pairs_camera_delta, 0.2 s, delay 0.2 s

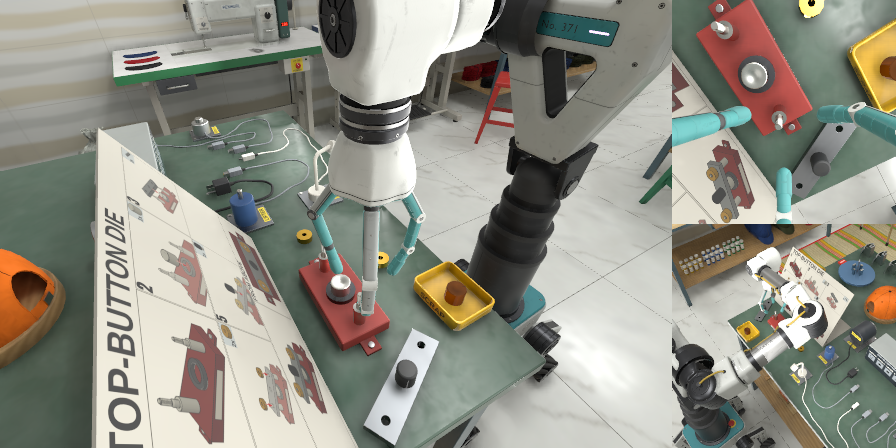R 37 71 428, 2 76 65, 84 34 -42, 68, tips 0 -41 199, 35 20 200, -35 20 199. Base. Camera 444, -2 -76 -65

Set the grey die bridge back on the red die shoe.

position x=+53 y=+74 z=-38 rotation rx=-0.2 ry=-0.2 rz=-0.3 grip=+1 thumb thumb_x=+0 thumb_y=+0 thumb_z=+0 index index_x=+0 index_y=+0 index_z=+0 middle middle_x=+0 middle_y=+0 middle_z=+0 | base forward=+0 left=+0 turn_left=+0.0
